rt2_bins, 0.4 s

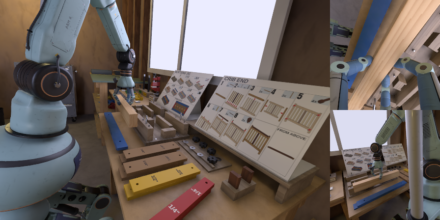R 270 214 126, 0 0 -100, 100 -1 0, 41, tips 0 -35 147, 21 14 145, -21 14 145. Base. Camera 88 -610 340, 45 85 -28, 89 -45 8

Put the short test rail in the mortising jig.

0 133 128 172 128 128 128 209 128 128 128 129 128 128 127 128 128 128 128 128
